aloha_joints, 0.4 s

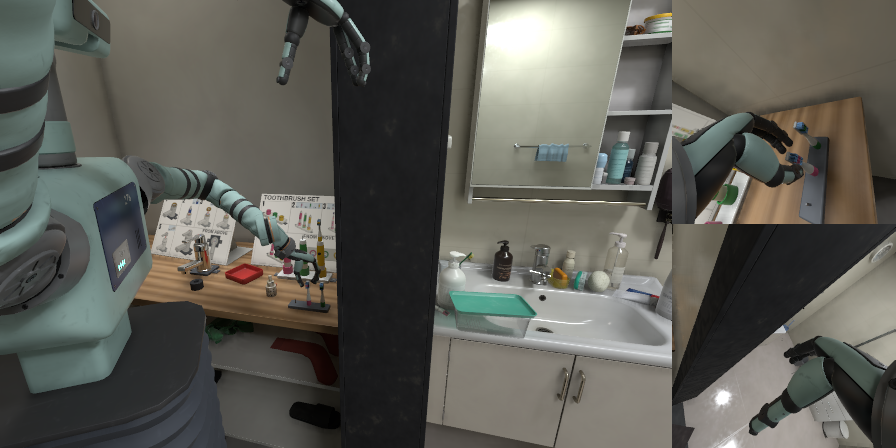R joints 138 69 -81 101 -111 115 -155, 380 -140 1459, 0 0 -100, 100 0 0, 81, tips 13 -10 103, 18 89 104, 3 90 105. L joints 38 76 -64 121 45 -67 108, 424 298 941, 3 -10 -99, -97 -23 0, 26, tips 13 -20 104, 20 -59 105, 5 -59 105. Torso joints 357. Base. Camera 269 -578 1406, 26 92 -30, 96 -28 -3
[0.664, 1.319, -1.118, 2.108, 0.786, -1.171, 1.880, 0.33, 0.013, -0.020, 0.104, 0.020, -0.059, 0.105, 0.005, -0.059, 0.105, 2.406, 1.208, -1.410, 1.770, -1.945, 2.005, -2.707, 1.00, 0.013, -0.010, 0.103, 0.018, 0.089, 0.104, 0.003, 0.090, 0.105, 0.357, 0.000, 0.000, 0.000]

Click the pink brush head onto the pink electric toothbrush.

[0.591, 1.228, -1.136, 2.002, 0.650, -1.109, 1.880, 0.23, 0.013, -0.025, 0.104, 0.020, -0.056, 0.105, 0.005, -0.054, 0.105, 2.406, 1.208, -1.410, 1.770, -1.945, 2.005, -2.707, 1.00, 0.013, -0.010, 0.103, 0.018, 0.089, 0.104, 0.003, 0.090, 0.105, 0.357, 0.000, 0.000, 0.000]
